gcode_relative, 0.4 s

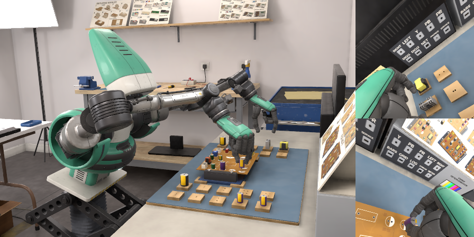R 612 -91 929, 3 0 -100, 96 -27 3, 3, tips 15 34 124, 16 59 125, 7 45 63, -10 42 56, -22 41 51. L 631 259 941, 3 1 -100, -100 -1 -3, 27, tips 15 -17 124, 15 -76 126, 6 -43 74, -10 -40 66, -21 -39 60. Base. Camera 834 -1153 1282, -37 91 -20, 93 37 -3

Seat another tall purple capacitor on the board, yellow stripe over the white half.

T1 G91 G1 X-0.1 Y0.2 Z-6.9 A-0.5 B-0.8 C-1.0 S0.2
T2 G91 G1 X0.0 Y0.0 Z0.0 A0.0 B0.0 C0.0 S27.4
